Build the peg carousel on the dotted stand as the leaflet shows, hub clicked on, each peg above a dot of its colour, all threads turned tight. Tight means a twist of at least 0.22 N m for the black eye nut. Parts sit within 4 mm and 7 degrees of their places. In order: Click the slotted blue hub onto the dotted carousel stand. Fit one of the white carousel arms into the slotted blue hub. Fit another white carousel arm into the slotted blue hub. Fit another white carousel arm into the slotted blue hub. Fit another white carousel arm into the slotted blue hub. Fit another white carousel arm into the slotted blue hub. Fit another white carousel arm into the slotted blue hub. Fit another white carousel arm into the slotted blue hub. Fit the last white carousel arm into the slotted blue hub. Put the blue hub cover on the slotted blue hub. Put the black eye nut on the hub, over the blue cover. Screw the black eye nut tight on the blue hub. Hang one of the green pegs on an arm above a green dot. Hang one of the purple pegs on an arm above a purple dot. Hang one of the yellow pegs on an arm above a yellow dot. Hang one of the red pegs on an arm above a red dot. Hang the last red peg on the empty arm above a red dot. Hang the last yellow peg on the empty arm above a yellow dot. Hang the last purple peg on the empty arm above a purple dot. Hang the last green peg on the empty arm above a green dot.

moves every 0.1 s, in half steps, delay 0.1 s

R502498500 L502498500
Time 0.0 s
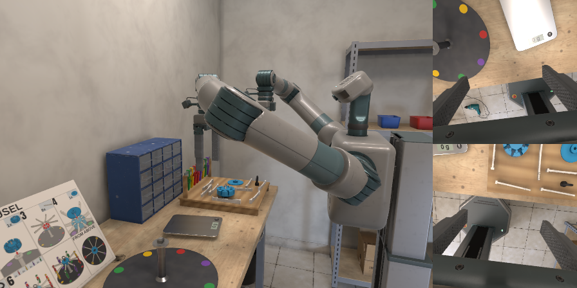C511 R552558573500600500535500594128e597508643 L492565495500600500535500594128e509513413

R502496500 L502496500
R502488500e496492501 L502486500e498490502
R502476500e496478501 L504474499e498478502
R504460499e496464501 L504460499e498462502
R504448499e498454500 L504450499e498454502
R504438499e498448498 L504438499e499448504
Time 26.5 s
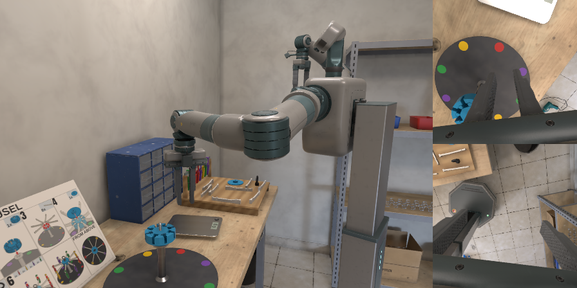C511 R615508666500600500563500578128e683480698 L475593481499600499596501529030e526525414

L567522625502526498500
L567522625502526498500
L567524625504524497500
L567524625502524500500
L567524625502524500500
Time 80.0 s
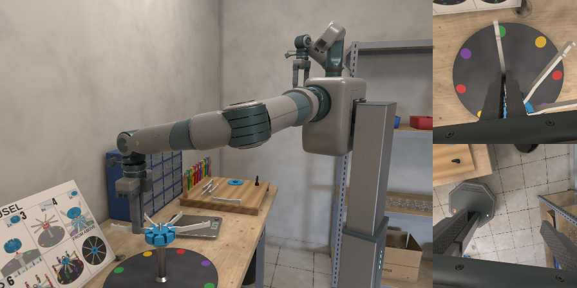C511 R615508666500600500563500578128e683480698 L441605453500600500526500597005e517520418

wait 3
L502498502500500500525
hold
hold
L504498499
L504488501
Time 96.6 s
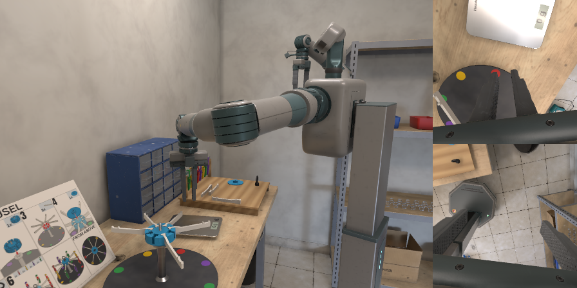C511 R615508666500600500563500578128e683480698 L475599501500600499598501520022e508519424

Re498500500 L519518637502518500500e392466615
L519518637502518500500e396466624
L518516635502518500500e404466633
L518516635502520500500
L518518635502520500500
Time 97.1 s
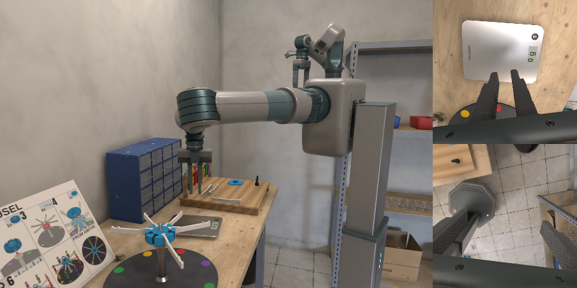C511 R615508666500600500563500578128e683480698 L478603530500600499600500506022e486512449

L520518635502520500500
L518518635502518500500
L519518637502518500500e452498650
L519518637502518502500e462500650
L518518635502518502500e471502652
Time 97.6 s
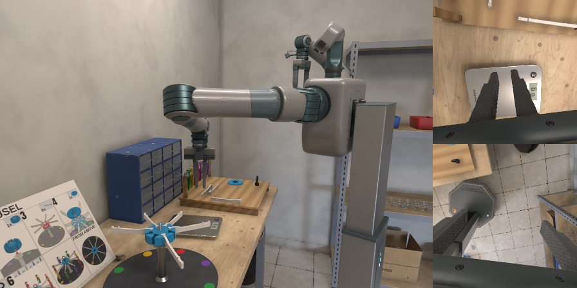C511 R615508666500600500563500578128e683480698 L482607558500600499600500492022e472511479

Re494502503 L518516635502520500500e480506649
L518516635502520500500
L518520635502520500500
L518518633502518502500
L516522623502516502500
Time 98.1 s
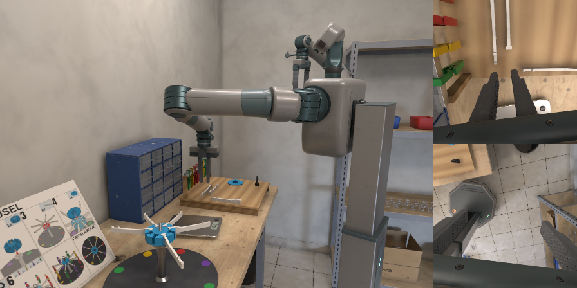C511 R615508666500600500563500578128e683480698 L485611587500600499598499478022e467512510

L515526607502514502500
L511532577502510500500e515526587
L508534549502508500500
L505526524
L501516506
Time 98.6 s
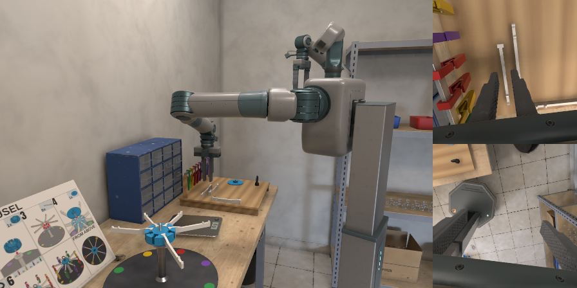C511 R615508667500600500563500578128e683480698 L488617608501600499595499469022e470517532

hold
hold
hold
hold
hold
hold
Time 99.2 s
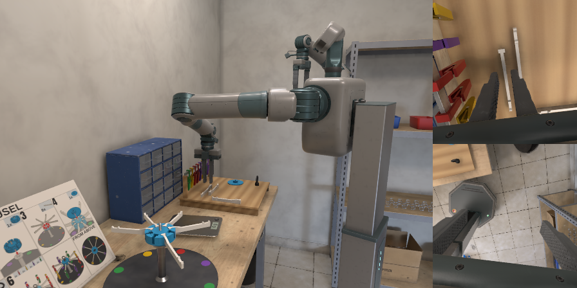C511 R615508666500600500563500578128e683480698 L488619609500600500595500468022e470518533

L499498494
hold
hold
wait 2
L502516498
L501532496
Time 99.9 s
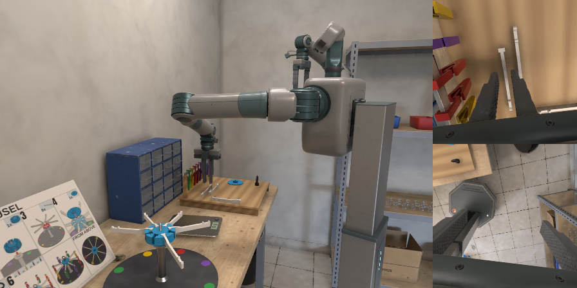C511 R615508666500600500563500578128e683480698 L488619609500600500595500468022e470518532

L501546496
L499548496
L501542496
L500530498
L502516498
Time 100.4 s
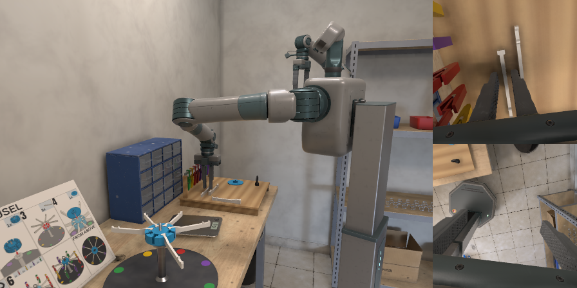C511 R615508666500600500563500578128e683480698 L487628609500600500595500469022e471523533

hold
hold
hold
L502498498500502502478
hold
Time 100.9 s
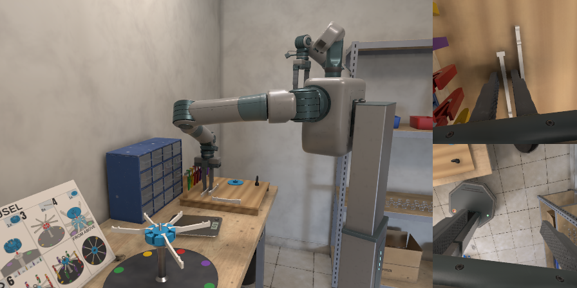C511 R615508666500600500563500578128e683480698 L488630609500600500595500468022e471525534

hold
L500498498500500500500
L499494496
L501478494500498500500
L499458486500496500500e494472489
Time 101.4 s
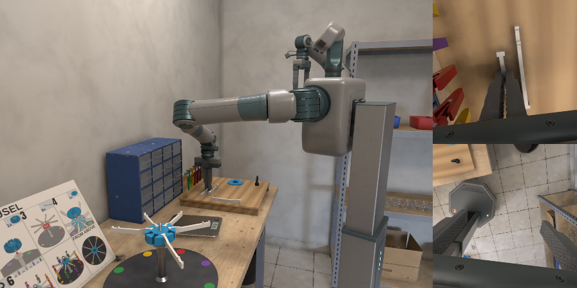C511 R615508666500600500563500578128e683480698 L488630609500600500595500468005e471525534

Re496502501 L499446464500490500500e487462466
L496446436500482500500e486462440
L493452403500474498500e484464405
L492462377500466498500
L491468361500462498500
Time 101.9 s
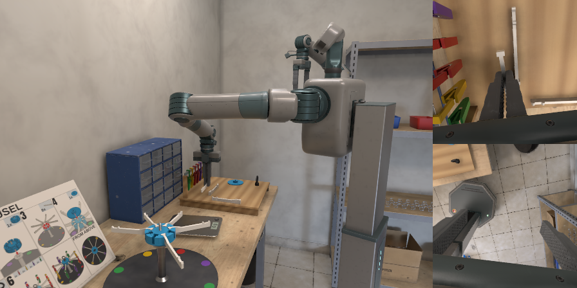C511 R615508667500600500563500578128e683480698 L487621600499600500597501476005e468518524

L490470355500460500500
L492472355498460500500
L492472355498460498500e515482357
L492472355498460498500
L492472355500460498500
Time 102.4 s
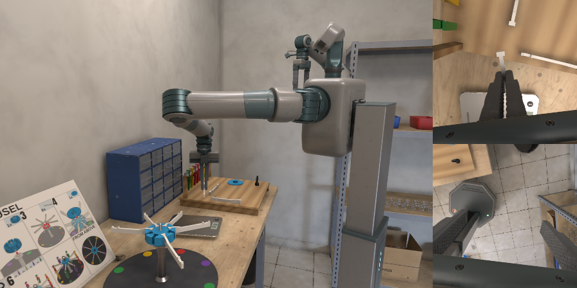C511 R615508666500600500563500578128e683480698 L484614568500600500600500507005e468514494

L492474355500460500500
L492472355500460500500
L492472357498458500500
L492472357498458498500
L492472357498460498500
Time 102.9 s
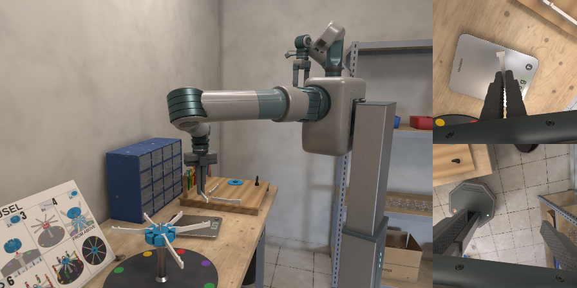C511 R615508666500600500563500578128e683480698 L482608538500600501593500536005e479513460

L492472357498460500500
L492472357498460500500e613526368
L492472357498460500500e621532379
L492472357498460500500e625538390
L492472357498460500500e628540402
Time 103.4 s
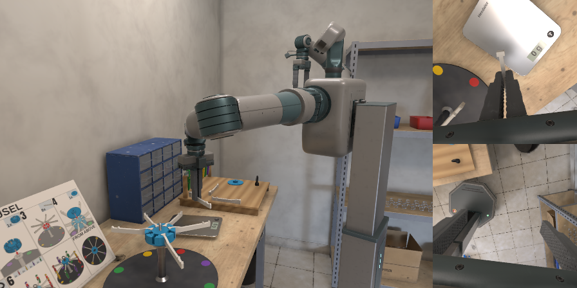C511 R615508666500600500563500578128e683480698 L480603509500600501579500561005e501517431

L492472357498460500500e626540416
L492474357500458500500e625536429
L492476357498458500500e615534443
L492476355498458500500e611530452
L492476357498460500500e601526462
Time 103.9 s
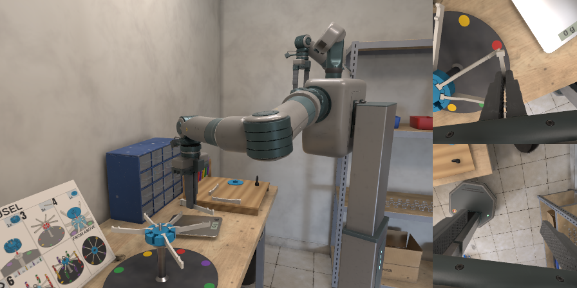C511 R615508666500600500563500578128e683480698 L478597479500600501557499582005e528525412

L491478359498462500500e588518471
L493482369498464500500e571514480
L494486383498466500500e558508485
L494500405498472500500e543508490
L496516427498480500500e529508494
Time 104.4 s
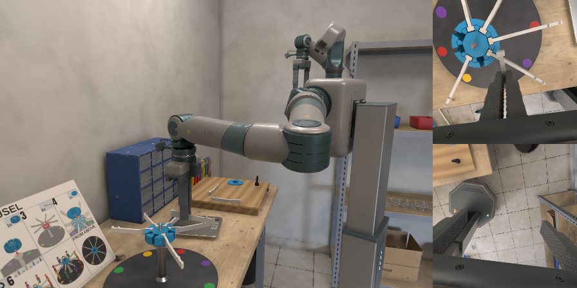C511 R615508666500600500563500578128e683480698 L476594451500600501534499594005e547530406

L499526453498488500500
L499526476
L502518489
L501508496
hold
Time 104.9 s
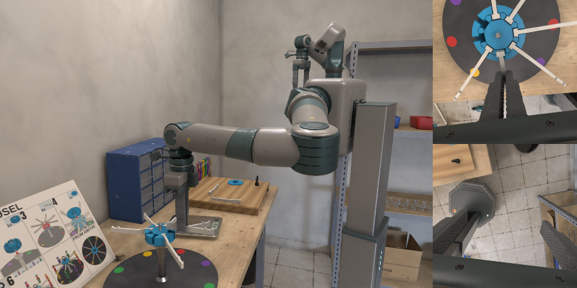C511 R615508666500600500563500578128e683480698 L476598444500600500527500596005e551531405

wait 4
L504498501
L505498503
L505498503500498500500
hold
hold
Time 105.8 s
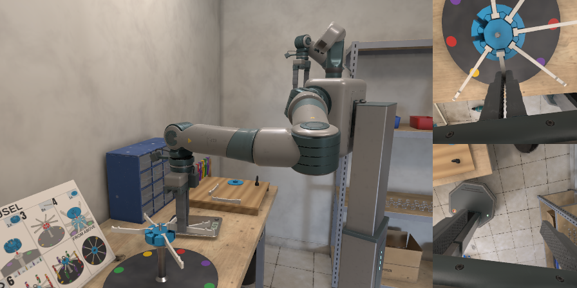C511 R615508666500600500563500578128e683480698 L476599444500600500527500596005e551531405

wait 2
L502500500
L502502498
L502506498
L502510498
L502512500
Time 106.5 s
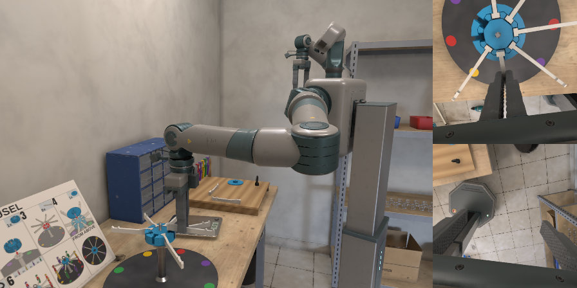C511 R615508666500600500563500578128e683480698 L476599444500600500526500597005e551531405

L502512500
L502512500
L504512499
L502514500
L502514500
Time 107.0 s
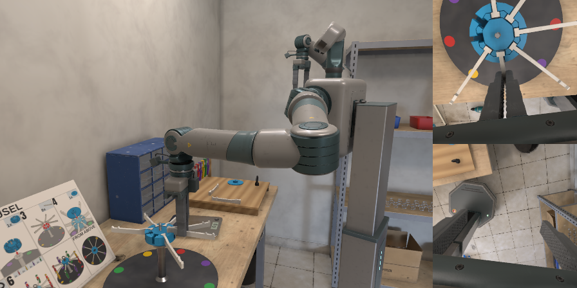C511 R615508666500600500563500578128e683480698 L476602444500600500526500597005e551531405

L502512500e498510502
L502510500
L502508500
hold
hold
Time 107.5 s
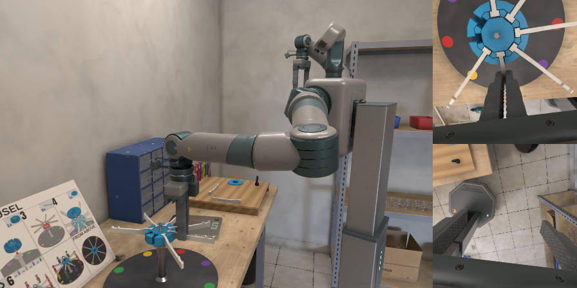C511 R615508666500600500563500578128e683480698 L476605444500600500526500597005e551532405

hold
L502498500500502500525
hold
hold
L504498499
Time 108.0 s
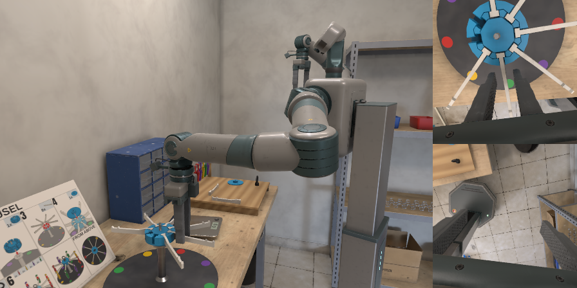C511 R615508666500600500563500578128e683480698 L476605444500600500527500596030e551532405

L504494499
L505478503
L504460511500502500500
L506450531500508500500
L508452553500516500500e476494505
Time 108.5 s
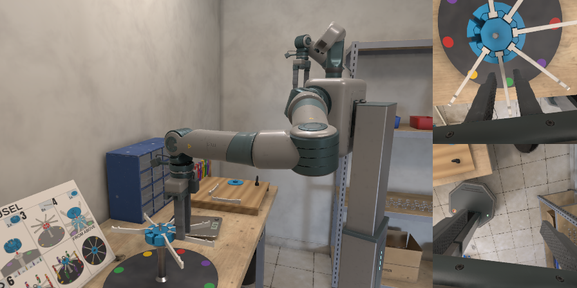C511 R615508666500600500563500578128e683480698 L476602445500600500527500596030e551531405

L513468587500526500500e459496510
L514486615500534500500e443490513
L517500631500538500500e427486520
L519508639502540500500e414478527
L519512641502540500500e403478535
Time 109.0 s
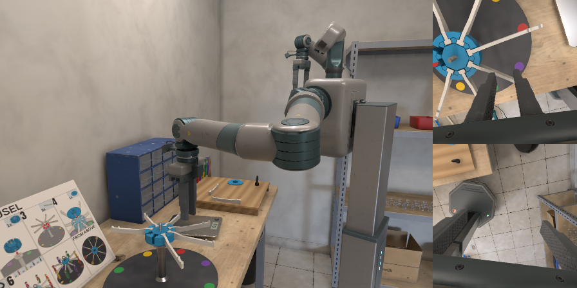C511 R615508666500600500563500578128e683480698 L478597465500600499547501588030e542529407

L520516643502542500500e391474546
L519516641502542500500
L519516641502542500500
L519516641502540500500
L520516643502540500500
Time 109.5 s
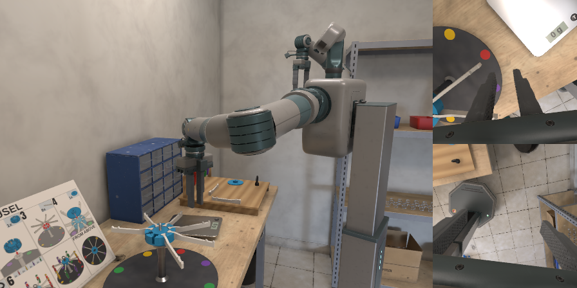C511 R615508666500600500563500578128e683480698 L481601495500600499571501571030e520523417

L520516643502540500500
L520516643502542500500
Re498500500 L521516641502542500500e378462636
L519514641502542500500
L519514641502542500500
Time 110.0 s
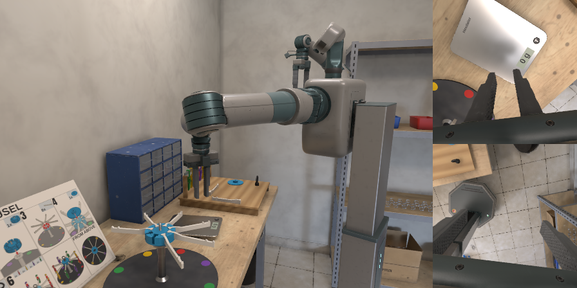C511 R615508666500600500563500578128e683480698 L484604521500600499587501550030e492515440

L519514641502540500500
L520516643502540500500
L519516641502540500500
L517516641502542500500e448494663
L519516641502542500500e460496661
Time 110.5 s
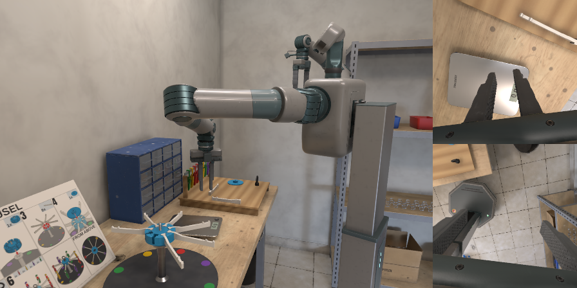C511 R615508666500600500563500578128e683480698 L488608554500600499598500519030e474511473

L519514641502542500500e471498663
L519514641502540502500e482504658
L519514641502540502500e491506653
L519518637502540500500e500512647
L517520627502538500500
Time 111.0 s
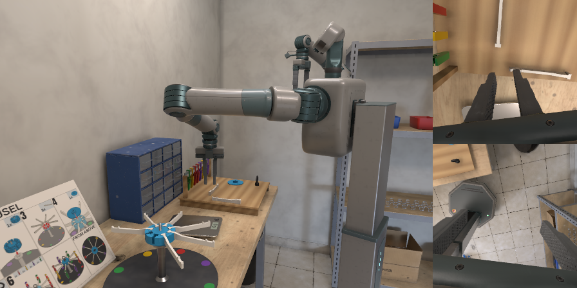C511 R615508666500600500563500578128e683480698 L492612584500600499599500489030e467511507

L514524611502534500500
L510532582502524502500
L508536551502516502500
L505526524
L502514508
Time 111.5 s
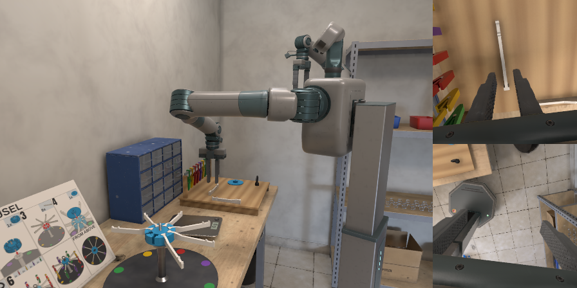C511 R615508667500600500563500578128e683480698 L494618603500600499595500470030e469515529

hold
hold
hold
hold
hold
hold
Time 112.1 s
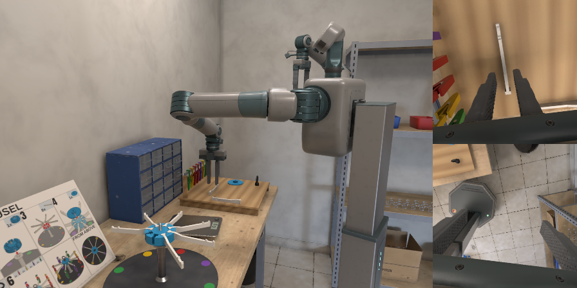C511 R615508666500600500563500578128e683480698 L494619604500600500595500469030e469516530

L499498494
L498498492
hold
hold
hold
hold
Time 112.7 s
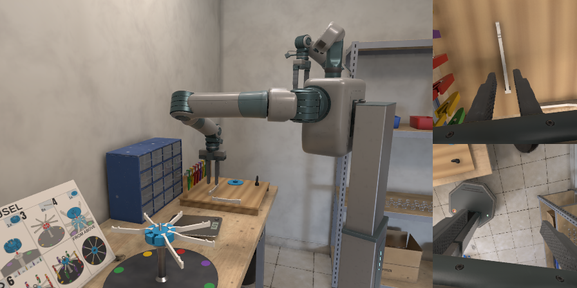C511 R615508666500600500563500578128e683480698 L494619603500600500595500469030e469516530

L502516498
L502534500
L502548498
L500550498
L500540498
L502530498e505518513
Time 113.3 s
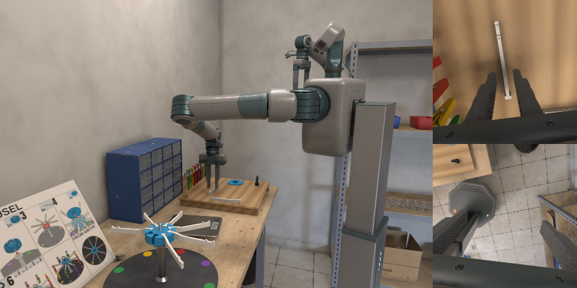C511 R615508666500600500563500578128e683480698 L494626604500600500595500469030e470521531

L502516498
hold
hold
hold
L500498498500500500470
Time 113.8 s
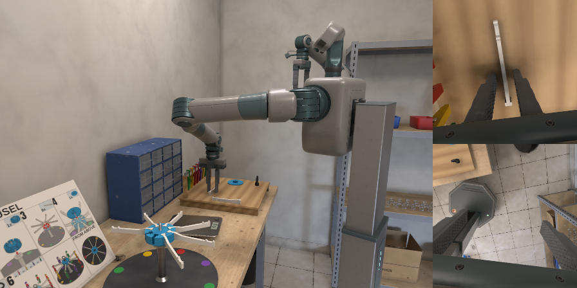C511 R616508666500600500563500578128e683480698 L494630604500600500595500469030e470523532

hold
hold
L502498498
L501496496
L500480490500498500500
L496464480500494500500
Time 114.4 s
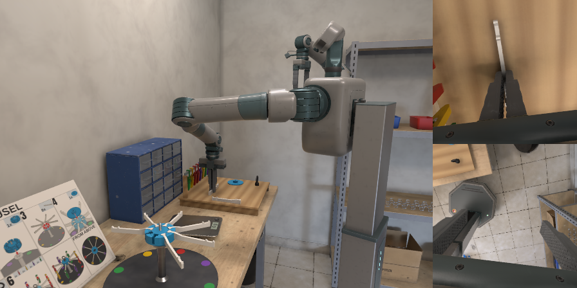C511 R615508666500600500563500578128e683480698 L494630604500600500595500469005e470523532

L488452460500484500500
L481452434500474500500
L472460410500462500500
L469466394500456498500e488474388
L465470385500452498500
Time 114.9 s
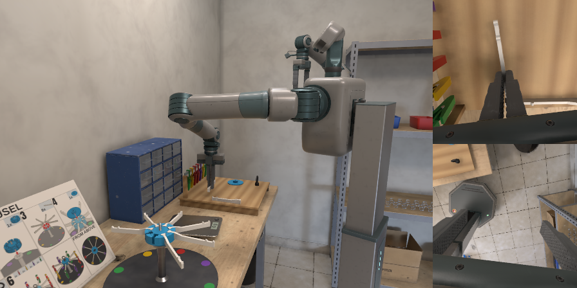C511 R616508666500600499563500578128e683480698 L491622595499600500598501482005e468518521

L465472383500452498500
L465472383500452500500
L467472382498452500500
Re494500501 L467472382498452500500e521486376
L467472382498452500500e526488375
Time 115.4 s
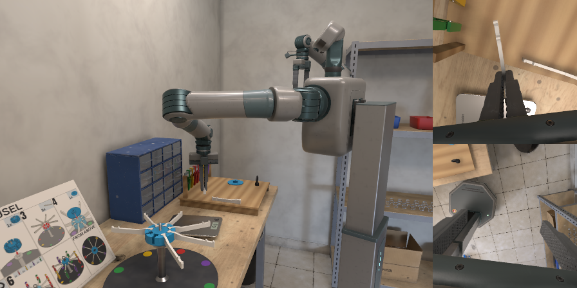C511 R615508666500600500563500578128e683480698 L484617573500600501599500513005e468514494

L467472382500452500500e534486379
L467472382500452500500
L467472384500452500500
L467474382498452498500
L465472385498452498500
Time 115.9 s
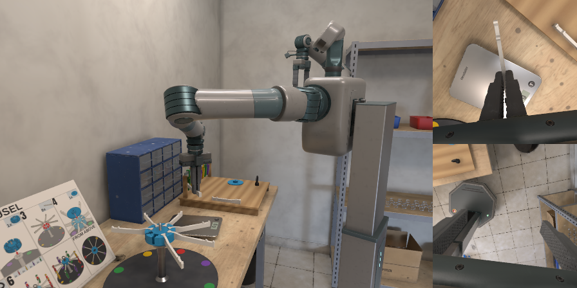C511 R615508666500600500563500578128e683480698 L476610547500600501587500549005e476512467

L465472385498452500500
L465472385498452500500
L467472384500452500500
L467472382500452500500
L467472382500450500500
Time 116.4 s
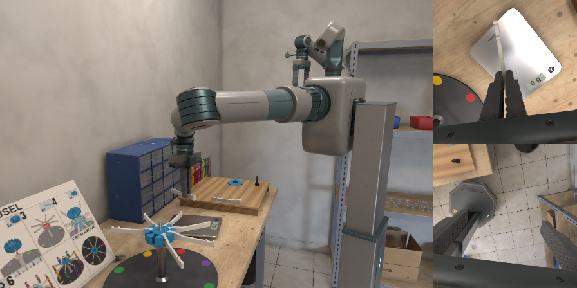C511 R615508666500600500563500578128e683480698 L469605523500600500565500576005e489514444

L467472384498450500500
L467472384498452500500
L465472385498452500500e568520442
L467472384498452500500e565524449
L467474384498452500500
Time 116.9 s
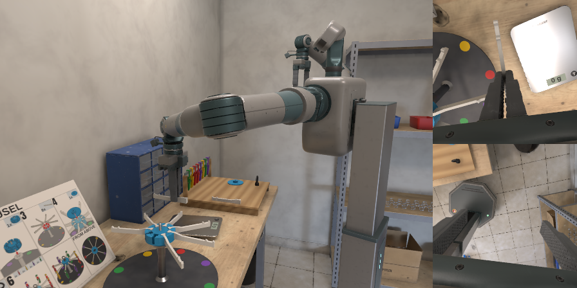C511 R615508666500600500563500578128e683480698 L461599499500600501534499594005e505517427

L468476386498452500500
L467478384498452500500
L467478384498452500500
L467478384498452502500e540514476
L467480384498452502500e533516481
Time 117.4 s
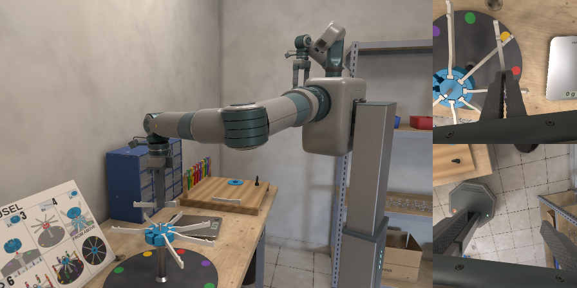C511 R615508666500600500563500578128e683480698 L454595475501600500500500600005e517521418

L467480384498452500500e529514484
L468480386498452500500e520512490
L469488392498454500500
L473500401498458502500
L479520423498468502500
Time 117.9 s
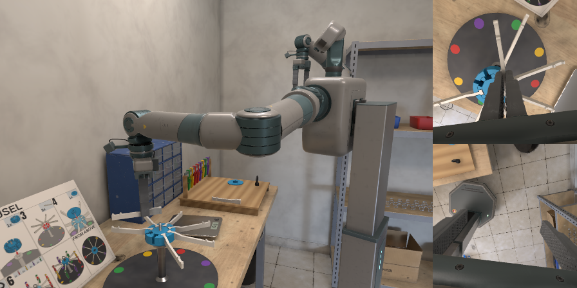C511 R615508666500600500563500578128e683480698 L446591451501600500466500594005e523524415

L487534445498478502500
L492538469498486500500
L497532484
L501520494
hold
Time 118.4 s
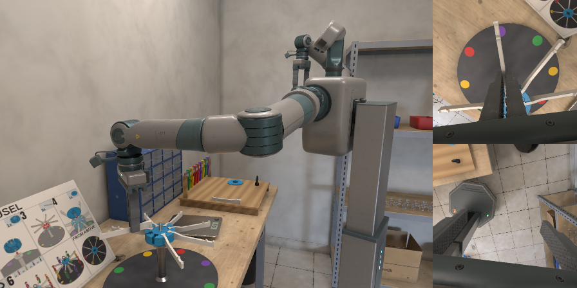C511 R615508666500600500563500578128e683480698 L443597439500600500451500587005e524524415

hold
hold
hold
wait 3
L505496503
L505496505
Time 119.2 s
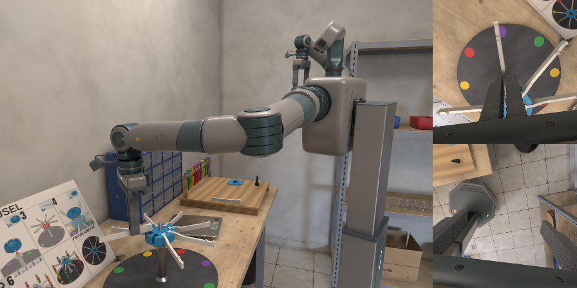C511 R615508666500600500563500578128e683480698 L443599439500600500450501587005e524524415

hold
hold
hold
hold
L502500500
L502504498
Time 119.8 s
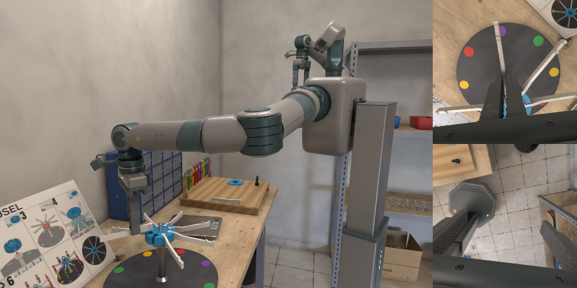C511 R615508666500600500563500578128e683480698 L443599440500600500450501587005e524524415

L504508497
L504510499500498502500
L502510500
L502510500
L502510500
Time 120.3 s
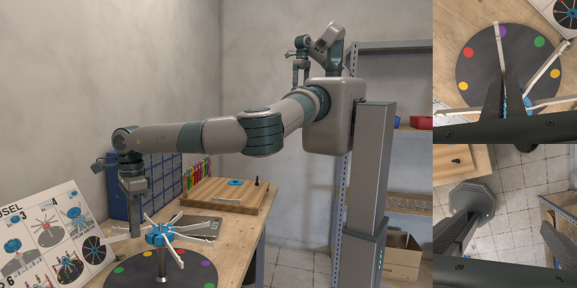C511 R615508666500600500563500578128e683480698 L443601439500600500450500586005e524524415

L502512502
L502512500
L502512500
L504512499
L504512499
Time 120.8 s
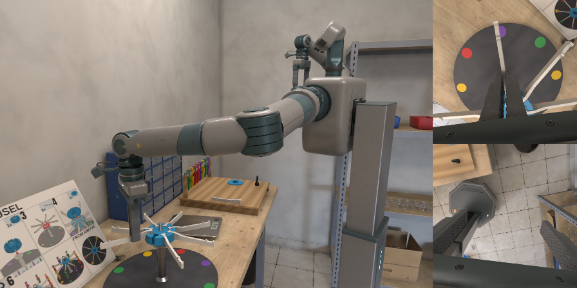C511 R615508666500600500563500578128e683480698 L443604439500600500450500586005e524524415

hold
hold
hold
hold
L502498500500500500525
hold
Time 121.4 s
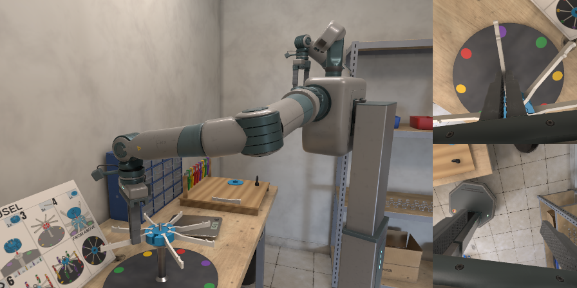C511 R615508666500600500563500578128e683480698 L443605439500600500450500586005e524523415

hold
hold
L505488503
L505468505500502500500e502508500
L512448518500504500500
L524434540500508500500
